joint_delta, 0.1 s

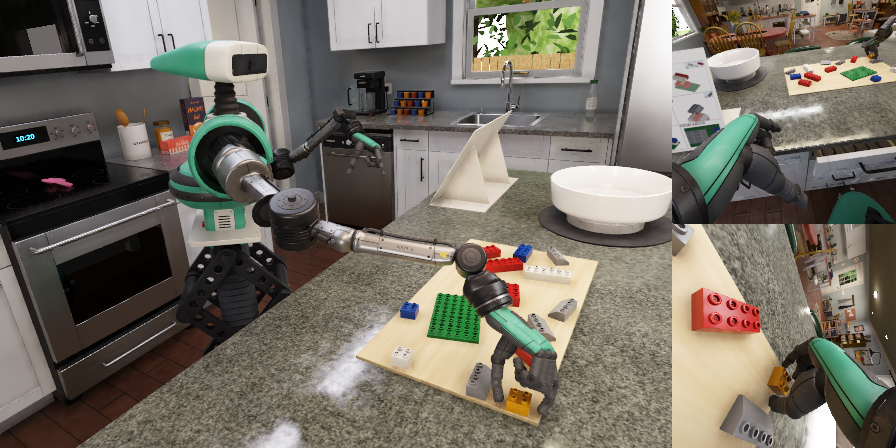R joints 52 67 -44 42 36 -54 15, 435 -801 942, -32 -38 -87, 76 -65 0, 30, tips 14 15 125, 15 78 125, 6 44 74, -10 40 66, -21 39 60. L joints 35 42 -19 119 79 -82 23, 422 95 1076, -26 -42 -87, -84 55 -1, 72, tips 15 12 123, 16 -106 124, 6 -43 75, -10 -40 67, -21 -39 59. Torso joints 312. Base. Camera 90 -1308 1468, 15 92 -36, 98 -18 -7

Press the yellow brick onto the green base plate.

R498491499485499511499499t501500500i500500500m501500500l500500499 L503498497499497499502501t500500500i500500500m500500500r500500500l499500501 B500500500
